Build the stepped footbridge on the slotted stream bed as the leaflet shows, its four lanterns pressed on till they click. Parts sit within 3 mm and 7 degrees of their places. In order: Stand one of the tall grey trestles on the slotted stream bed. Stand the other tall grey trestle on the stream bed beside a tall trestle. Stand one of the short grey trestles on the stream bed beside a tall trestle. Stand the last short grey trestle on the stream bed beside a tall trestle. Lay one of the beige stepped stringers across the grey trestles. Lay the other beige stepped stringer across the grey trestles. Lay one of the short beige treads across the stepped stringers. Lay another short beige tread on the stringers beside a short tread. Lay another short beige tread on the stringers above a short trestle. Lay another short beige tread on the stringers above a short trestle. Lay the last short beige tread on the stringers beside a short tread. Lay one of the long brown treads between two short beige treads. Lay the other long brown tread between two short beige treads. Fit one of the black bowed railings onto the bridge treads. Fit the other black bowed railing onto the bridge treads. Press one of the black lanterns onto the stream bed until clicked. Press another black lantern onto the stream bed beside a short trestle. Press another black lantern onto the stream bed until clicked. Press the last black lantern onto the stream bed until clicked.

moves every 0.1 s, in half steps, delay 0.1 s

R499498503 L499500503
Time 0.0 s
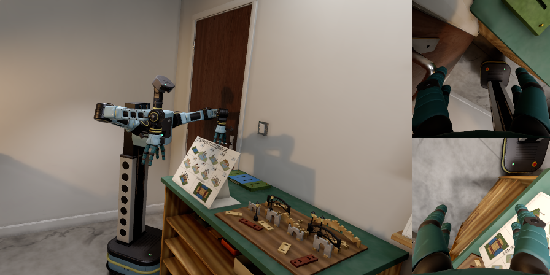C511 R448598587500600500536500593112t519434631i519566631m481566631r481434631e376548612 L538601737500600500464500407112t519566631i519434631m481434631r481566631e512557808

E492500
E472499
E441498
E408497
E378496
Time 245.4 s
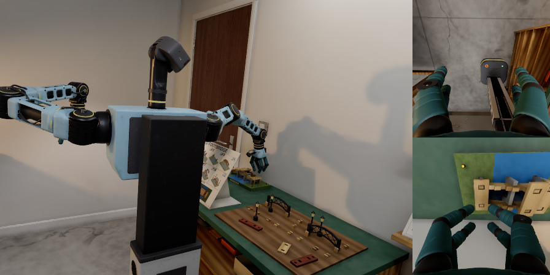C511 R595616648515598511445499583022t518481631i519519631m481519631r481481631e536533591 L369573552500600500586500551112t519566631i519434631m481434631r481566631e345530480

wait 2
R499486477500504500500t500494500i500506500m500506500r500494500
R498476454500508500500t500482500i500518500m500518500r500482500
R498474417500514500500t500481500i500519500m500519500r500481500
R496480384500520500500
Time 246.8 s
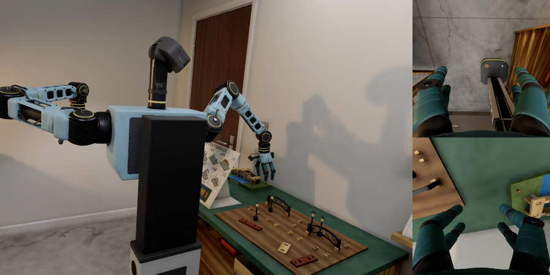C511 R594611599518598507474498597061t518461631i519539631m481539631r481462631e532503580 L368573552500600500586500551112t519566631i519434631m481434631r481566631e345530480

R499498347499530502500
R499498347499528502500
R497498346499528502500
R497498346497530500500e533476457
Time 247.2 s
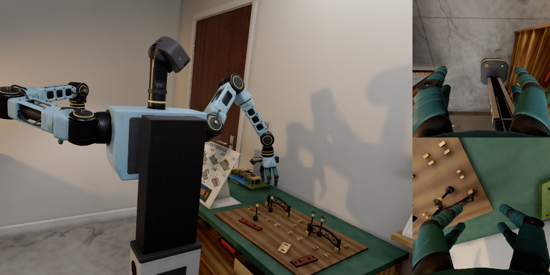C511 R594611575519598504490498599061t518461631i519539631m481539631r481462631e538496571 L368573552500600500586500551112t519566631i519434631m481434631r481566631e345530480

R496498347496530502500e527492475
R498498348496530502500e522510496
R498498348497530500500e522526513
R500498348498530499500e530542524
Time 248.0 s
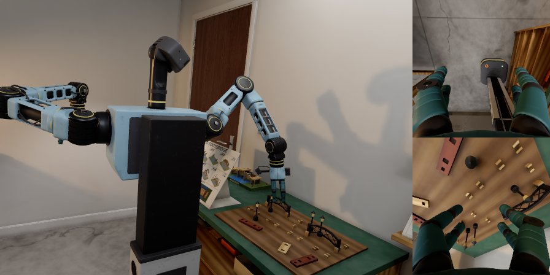C511 R594611527517598497522499597061t518461631i519539631m481539631r481462631e550505571 L368573552500600500586500551112t519566631i519434631m481434631r481566631e345530480

R500498348499528502500e583584480
R499500350499528502500e585604477
R499506350497528500500e585622467
R500518355498528499500e581644455
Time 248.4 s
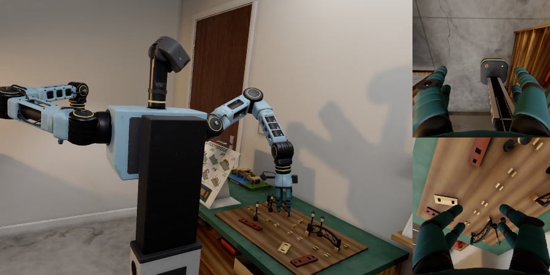C511 R594610502516599495537499593061t518461631i519539631m481539631r481462631e564521567 L368573552500600500586500551112t519566631i519434631m481434631r481566631e345530480

R500538365498526499500
R499558381498522499500
R497572414498516499500
R498576447498510499500
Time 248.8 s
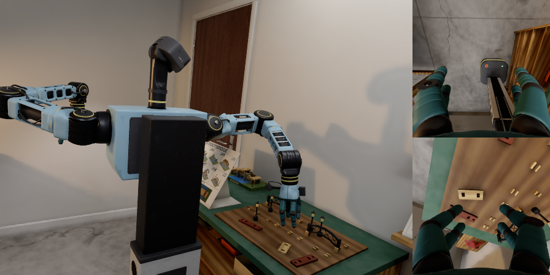C511 R594618480515599492551500586061t518461631i519539631m481539631r481462631e574544557 L369573552500600500586500551112t519566631i519434631m481434631r481566631e345530480

R497562476
R499544492
R498524499
R498514499
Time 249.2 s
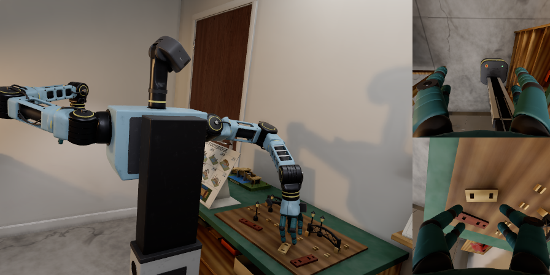C511 R594626477515598491553500585061t518461631i519539631m481539631r481462631e575550554 L368573552500600500586500551112t519566631i519434631m481434631r481566631e345530480

R498506499
hold
hold
hold
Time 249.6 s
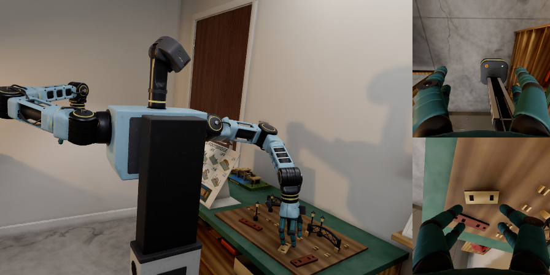C511 R593627477515598491553500585061t518461631i519539631m481539631r481462631e575550554 L368573552500600500586500551112t519566631i519434631m481434631r481566631e345530480

hold
R500500500
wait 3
R501516498
R500530500
R500540500
R500538500
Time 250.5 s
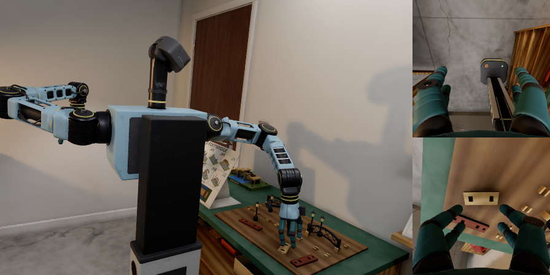C511 R593630477515598491553500585061t518461631i519539631m481539631r481462631e575551553 L368573552500600500586500551112t519566631i519434631m481434631r481566631e345530480

R501530498
R500520497
R500512497
hold
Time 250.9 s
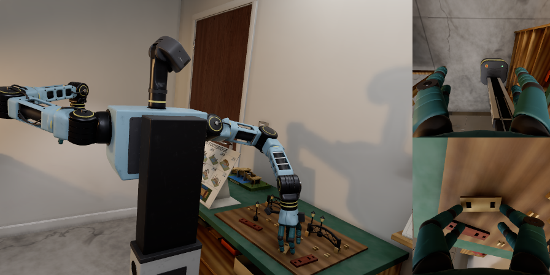C511 R594635477515598491553500585061t518461631i519539631m481539631r481462631e575553552 L368573552500600500586500551112t519566631i519434631m481434631r481566631e345530480

hold
hold
Rt500506500i500494500m500494500r500506500
Rt500512500i500488500m500488500r500512500
Rt500512500m500488500r500512500
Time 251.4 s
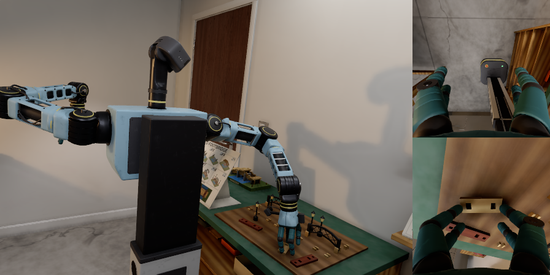C511 R594635477515598491553500585053t518466631i519535631m481534631r481466631e575553552 L368573552500600500586500551112t519566631i519434631m481434631r481566631e345530480

Rt500501500i500498500m500498500r500502500
Rt500504499i500492499m500495499r500505499
Rt500508498i500486497m500490498r500510497
R500500500t500511497i500482496m500486496r500514496
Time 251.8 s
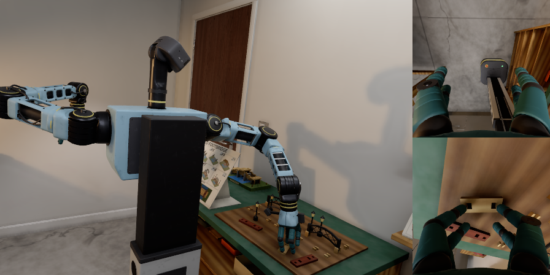C511 R594635477515598491553500585050t518467631i519533631m481526630r481474630e575553552 L368573552500600500586500551112t519566631i519434631m481434631r481566631e345530480

R501486498m500489497
R501466498m500494498
R501436498m500498500r500502500
R500414497
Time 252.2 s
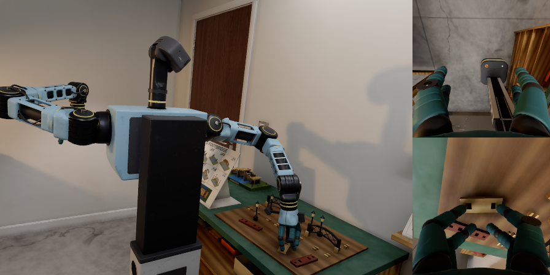C511 R594632477515598491552500585050t518467631i519534631m481516628r481484628e575551553 L369573552500600500586500551112t519566631i519434631m481434631r481566631e345530480

R498402499
R498402499502500501500
R498412499
R501426498
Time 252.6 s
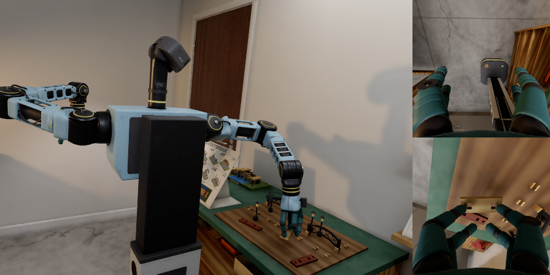C511 R594617477515598491552500585050t518467631i519534631m481516628r481484628e575545556 L368573552500600500586500551112t519566631i519434631m481434631r481566631e345530480

R500448497
R502466497
R500482497
hold
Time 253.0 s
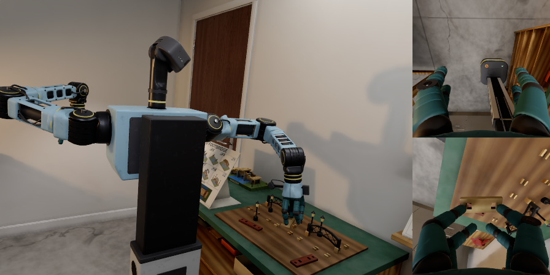C511 R594608477515598491553500585050t518467631i519534631m481516628r481484628e575543557 L368573552500600500586500551112t519566631i519434631m481434631r481566631e345530480

hold
hold
hold
B505499500
B514499500
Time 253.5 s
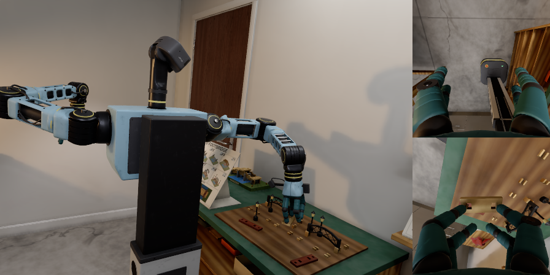C511 R594608477515599491553500585050t518467631i519534631m481516628r481484628e574543557 L368573552500600500586500551112t519566631i519434631m481434631r481566631e345530480

B526498500
B536496500
R494496508 B545495500
B552494500
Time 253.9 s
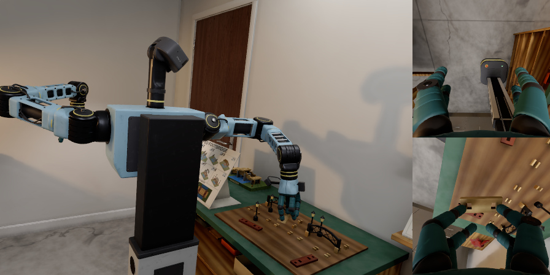C511 R589608487515599492553499585050t518467631i519534631m481516628r481484628e569543569 L364573561500600500586500551112t519566631i519434631m481434631r481566631e339530493

B557494500
B561494500
B563494500
B563493501
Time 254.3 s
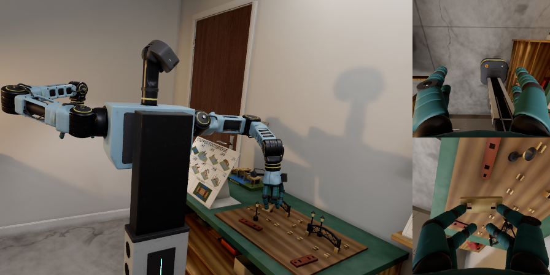C511 R579608509515599491553500585050t518467631i519534631m481516628r481484628e558543592 L354573584500600500586500551112t519566631i519434631m481434631r481566631e328530515

B561493501
B558494500
B552495500
B544496500
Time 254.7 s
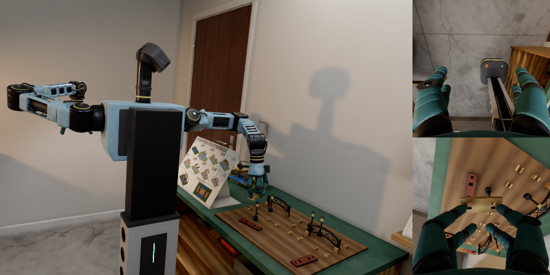C511 R568608532515598491552500585050t518467631i519534631m481516628r481484628e548543613 L343574607500600500586500551112t519566631i519434631m481434631r481566631e318530537

B535496500
B526497500
B515498500
hold
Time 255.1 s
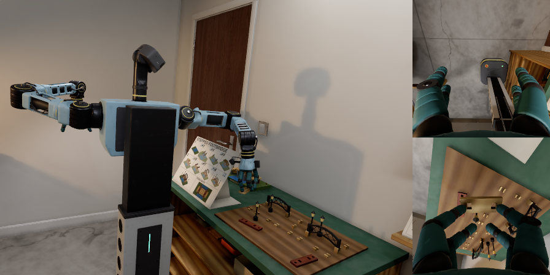C511 R562608545515599491552500585050t518467631i519534631m481516628r481484628e543544624 L337573619500600500586500551112t519566631i519434631m481434631r481566631e313530547

hold
hold
hold
hold
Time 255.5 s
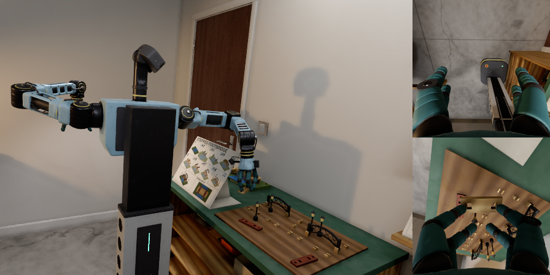C511 R563608544515599491552500585050t518467631i519534631m481516628r481484628e543543624 L338573618500600500586500551112t519566631i519434631m481434631r481566631e314530547

hold
hold
hold
hold
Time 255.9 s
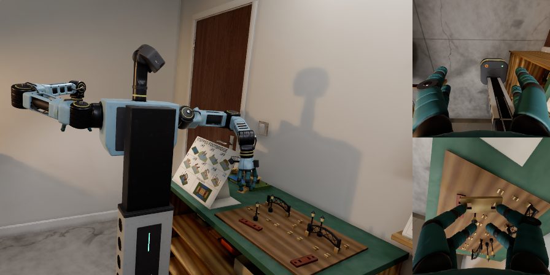C511 R562608545515599491552500585050t518467631i519534631m481516628r481484628e543543624 L337573619500600500586500551112t519566631i519434631m481434631r481566631e314530547

R500476497
R500446500
R500408503
R503384507
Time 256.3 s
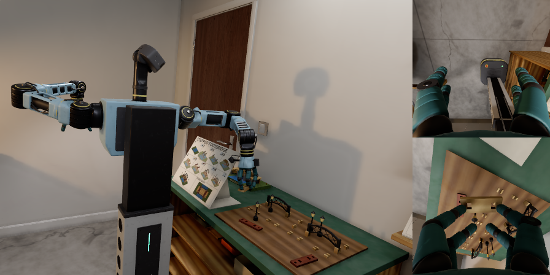C511 R563603545515598491552500585050t518467631i519534631m481516628r481484628e543542625 L337573619500600500586500551112t519566631i519434631m481434631r481566631e314530547

R504368515500502500500
R505362523500504500500
R508362537502506501500
R512368553502506501500
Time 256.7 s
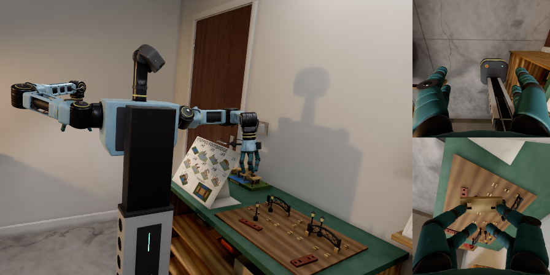C511 R563582548515598491553500585050t518467631i519534631m481516628r481484628e541537627 L337573619500600500586500551112t519566631i519434631m481434631r481566631e314530547

R516386578502508501500
R521408598500510500500
R523442620500514500500
R525474631500514500500
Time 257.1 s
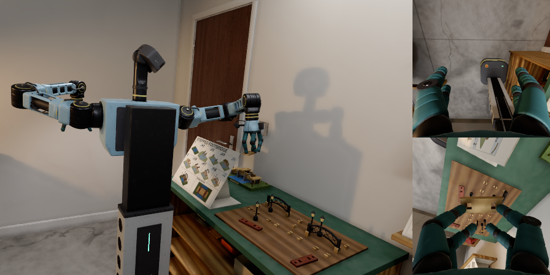C511 R566564560514598490558500582050t518467631i519534631m481516628r481484628e533528637 L337573619500600500586500551112t519566631i519434631m481434631r481566631e314530547

R527500637502516501500
R528514640503516500500
R529520639503516500500
R529520639503514500500
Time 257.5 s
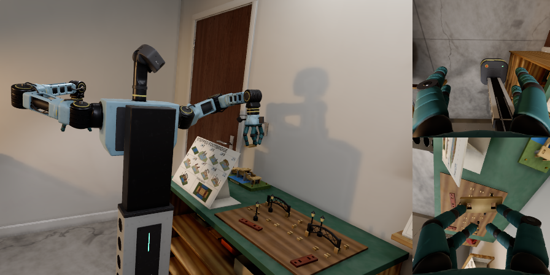C511 R570564583513598488565500576050t518467631i519534631m481516628r481484628e517523650 L337573619500600500586500551112t519566631i519434631m481434631r481566631e314530547

R529520639502514501500
R528522640502516501500
R529522639503516500500
R529522639503516500500
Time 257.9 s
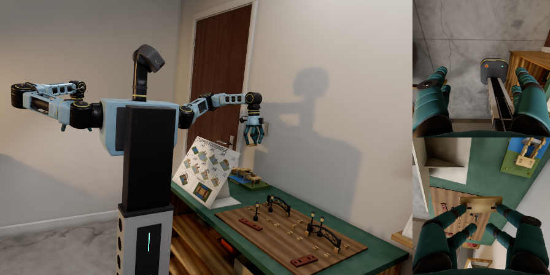C511 R575568608512598487572501569050t518467631i519534631m481516628r481484628e506525656 L337573619500600500586500551112t519566631i519434631m481434631r481566631e314530547

R529522639503516500500
R527524637503516500500
R527534635503514500500
R526548629503514500500
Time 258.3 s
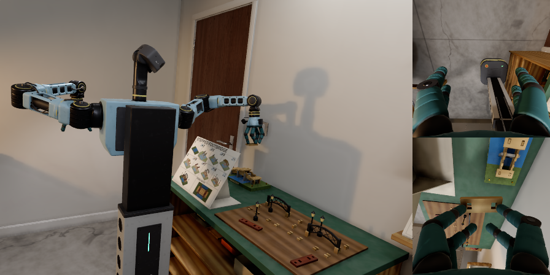C511 R579571628511598486577501563050t518467631i519534631m481516628r481484628e501528659 L337573619500600500586500551112t519566631i519434631m481434631r481566631e313530547

R525570616503512500500
R521590601503512500500
R518610582
R512622563503508500500
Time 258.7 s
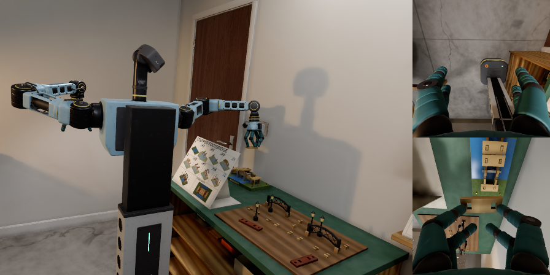C511 R583583647509598484582501558050t518467631i519534631m481516628r481484628e502533659 L337573619500600500586500551112t519566631i519434631m481434631r481566631e313530547

R510626541
R506622526
R503606512504502498500
R502586504
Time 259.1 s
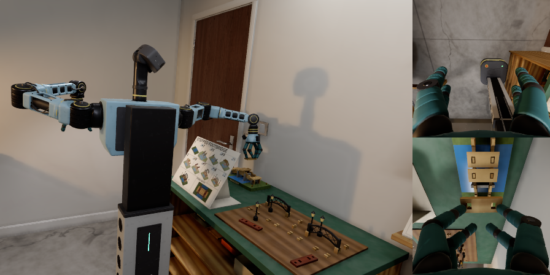C511 R585603655509598484583501555050t518467631i519534631m481516628r481484628e504540659 L337573619500600500586500551112t519566631i519434631m481434631r481566631e313530547

R500562500
R500544497
R500530497
R500520497
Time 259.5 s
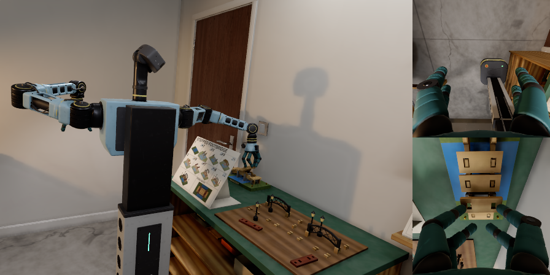C511 R585615656510598485584500555050t518467631i519534631m481516628r481484628e505543659 L337573619500600500586500551112t519566631i519434631m481434631r481566631e313530547

R500512497
hold
hold
hold
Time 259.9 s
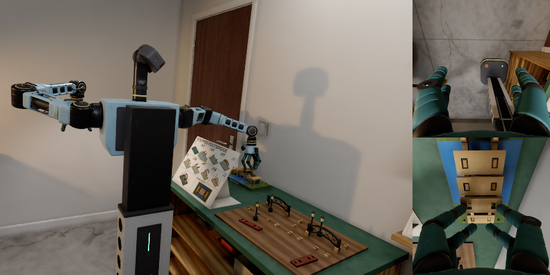C511 R585616656510598486584500555050t518467631i519534631m481516628r481484628e505543659 L337573619500600500586500551112t519566631i519434631m481434631r481566631e313530547

hold
hold
hold
R501496496
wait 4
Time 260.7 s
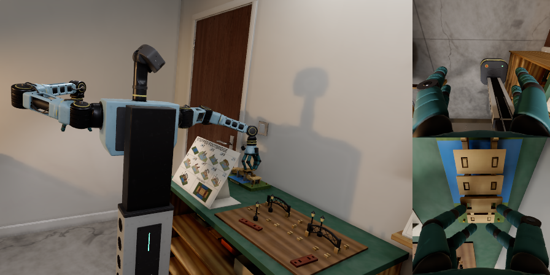C511 R585616655510598486584500555050t518467631i519534631m481516628r481484628e506543659 L337573619500600500586500551112t519566631i519434631m481434631r481566631e313530547

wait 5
R498502496
R495508497502500501500
R495512497
R497512498
R500512497
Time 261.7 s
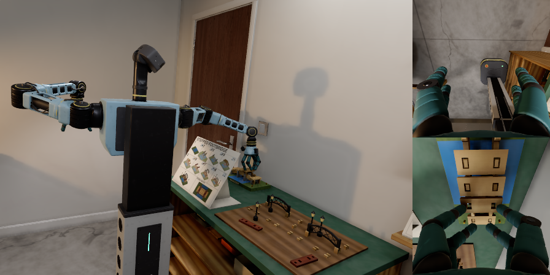C511 R584618655509599486584500555050t518467631i519534631m481516628r481484628e506543659 L337573619500600500586500551112t519566631i519434631m481434631r481566631e313530547

R500514497
R500514497
R500510497
R500506497
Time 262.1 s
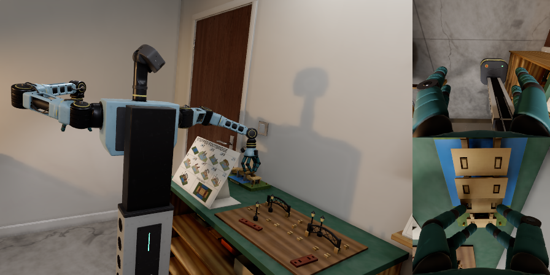C511 R584620655509599486584500555050t518467631i519534631m481516628r481484628e506544659 L337573619500600500586500551112t519566631i519434631m481434631r481566631e313530547

hold
hold
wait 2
Rt500507499i500486497m500504501r500496501
Rt500495501i500501500m500519504r500481504
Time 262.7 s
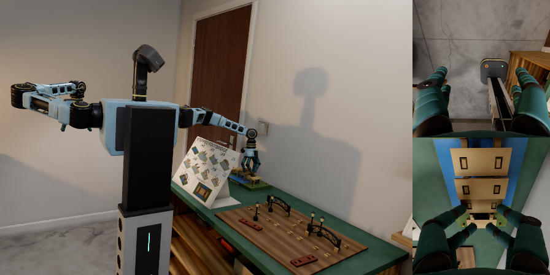C511 R584620655509599486584500555050t518467631i519534631m481516628r481484628e506544659 L337573619500600500586500551112t519566631i519434631m481434631r481566631e313530547

Rt500483501i500516500m500533503r500467503
Rt500479501i500521500m500533502r500466502
Rt500480499i500523499
Rt500491499i500513499m500512499r500488499
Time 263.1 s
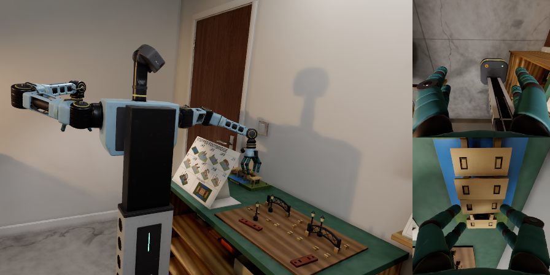C511 R584621655509599486584500555081t518450632i519548632m481546632r481454632e506545659 L337573619500600500586500551112t519566631i519434631m481434631r481566631e313530547

Rt500498499i500504499
Ri500499500
Rt500501500
hold
hold
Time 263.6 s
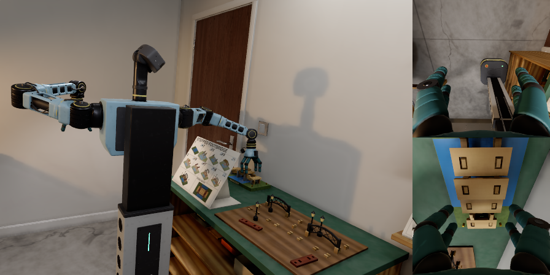C511 R584621655509599486584500555093t518446631i519554631m481554631r481446631e506545659 L337573619500600500586500551112t519566631i519434631m481434631r481566631e313530547

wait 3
R499484494
R498462489
R502448462
R505450427500502500500
R510464389
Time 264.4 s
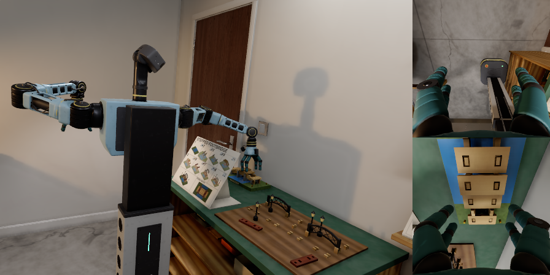C511 R585615653509599486584500555092t518446631i519554631m481554631r481446631e505542659 L337573619500600500586500551112t519566631i519434631m481434631r481566631e313530547

R512480366
R513492354498502499500
R514498350498502499500
R512498349
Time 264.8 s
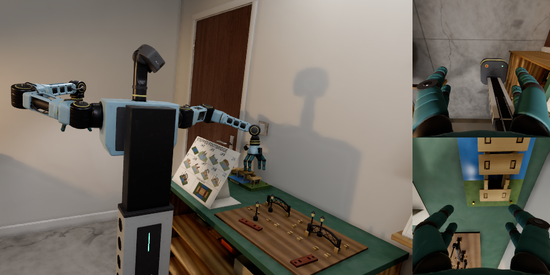C511 R587612632510599486584499554092t518446631i519554631m481554631r481446631e510540657 L337573619500600500586500551112t519566631i519434631m481434631r481566631e313530547

R511498348
R511498348497504500500
R512500349
R512500349
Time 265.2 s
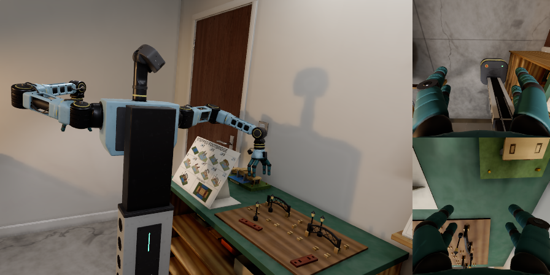C511 R589612608509599486585500553092t518446631i519554631m481554631r481446631e521540651 L337573619500600500586500551112t519566631i519434631m481434631r481566631e314530547

R514500350498502499500
R512500349
R512498349498502499500
R512498349
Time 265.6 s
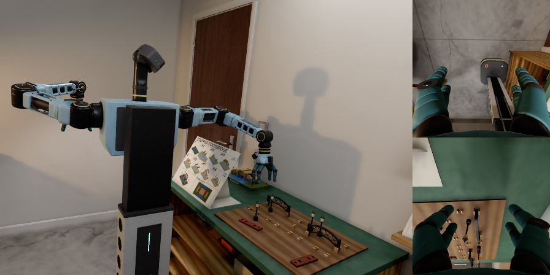C511 R591612581509598485585500552092t518446631i519554631m481554631r481446631e533541640 L337573619500600500586500551112t519566631i519434631m481434631r481566631e314530547

R512500349498504499500
R512500349
R512500349
R512504349498502499500
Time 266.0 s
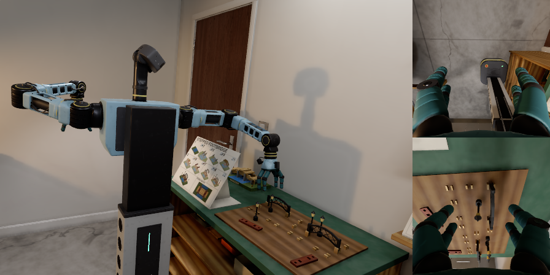C511 R593612557509598485586500551092t518446631i519554631m481554631r481446631e543544624 L337573619500600500586500551112t519566631i519434631m481434631r481566631e314530547

R512510349498502499500
R512524356498502499500
R511540368
R508556395498502499500
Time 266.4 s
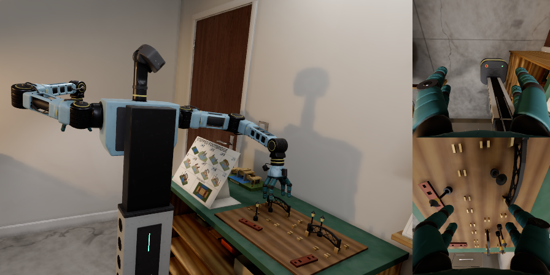C511 R595615536508598484587501550092t518446631i519554631m481554631r481446631e549547604 L337573619500600500586500551112t519566631i519434631m481434631r481566631e314530547

R506564426
R503560458
R502548480
R500530493
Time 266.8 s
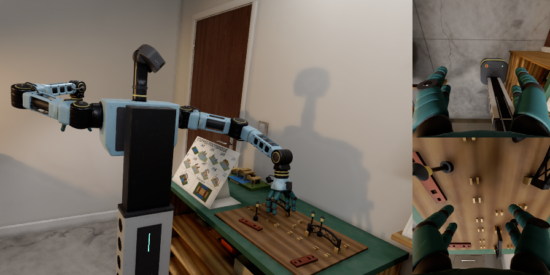C511 R596624524508598484587501549092t518446631i519554631m481554631r481446631e549551593 L337573619500600500586500551112t519566631i519434631m481434631r481566631e314530547

R501516498
hold
hold
hold
